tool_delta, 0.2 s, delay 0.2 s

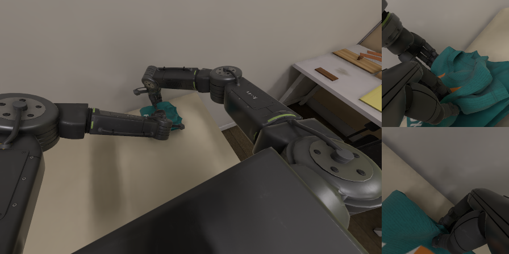R -192 527 472, 7 95 -31, -41 31 86, 3, tips 12 26 105, 18 42 105, 2 41 106, -11 39 103, -23 40 92. L -136 527 367, -12 97 20, 26 23 -94, 2, tips 14 -31 105, 18 -47 106, 5 -46 105, -11 -41 103, -23 -41 92. Base. Camera 597, 0 84 54, 100 0 0

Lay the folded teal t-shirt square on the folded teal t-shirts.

R496505514500494502497t505540479i497480489m503488493r500500499l500500500 L504503514502506498498t504464479i497522490m499509495r501502499l500500500 B500500500
